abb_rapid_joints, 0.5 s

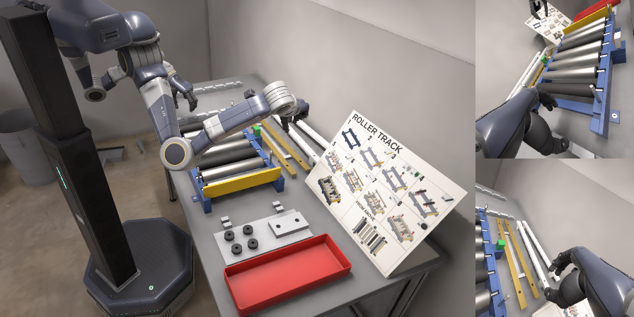R joints 105 51 -52 87 83 -82 -47, 362 -552 232, 25 5 -97, 95 17 25, 30, tips 15 24 124, 24 69 126, 6 69 125, -10 40 65, -21 39 59. L joints 37 25 -69 102 49 -77 -34, 388 -12 102, -2 -6 -100, -26 96 -6, 62, tips 15 -8 124, 23 -85 125, 7 -85 126, -10 -40 66, -21 -39 59. Torso joints 639. Base. Camera -445 -994 794, 61 50 -61, 63 -78 -1
T_ROB_R: MoveAbsJ [105.5,50.9,-52.5,86.8,83.2,-82.0,-47.4], vmax, fine, tool0;
T_ROB_R: g_MoveTo 29.9;
T_ROB_R: Set_thumb [14.7,24.3,124.3];
T_ROB_R: Set_index [24.1,69.3,125.6];
T_ROB_R: Set_middle [5.9,69.2,125.3];
T_ROB_R: Set_ring [-9.6,40.3,65.5];
T_ROB_R: Set_little [-21.0,39.1,59.2];
T_ROB_L: MoveAbsJ [37.0,25.0,-69.4,101.9,48.9,-76.6,-33.6], vmax, fine, tool0;
T_ROB_L: g_MoveTo 62.2;
T_ROB_L: Set_thumb [15.3,-8.1,124.4];
T_ROB_L: Set_index [23.5,-85.3,125.0];
T_ROB_L: Set_middle [6.6,-85.3,125.6];
T_ROB_L: Set_ring [-10.2,-40.0,65.7];
T_ROB_L: Set_little [-21.2,-39.4,59.4];
Set_torso [639.2];
Set_base [0.0,0.0,0.0];

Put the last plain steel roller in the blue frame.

T_ROB_R: MoveAbsJ [105.4,50.9,-52.5,86.7,83.1,-82.0,-47.5], vmax, fine, tool0;
T_ROB_R: g_MoveTo 29.6;
T_ROB_R: Set_thumb [14.8,24.4,124.3];
T_ROB_R: Set_ring [-9.6,40.4,65.1];
T_ROB_R: Set_little [-21.0,39.9,58.4];
T_ROB_L: MoveAbsJ [58.4,9.8,-70.8,111.1,32.6,-82.6,-32.9], vmax, fine, tool0;
T_ROB_L: Set_thumb [15.4,-8.2,124.4];
T_ROB_L: Set_index [23.4,-85.5,125.0];
T_ROB_L: Set_middle [6.6,-85.2,125.7];
T_ROB_L: Set_ring [-10.3,-40.0,65.8];
T_ROB_L: Set_little [-21.6,-39.5,58.6];
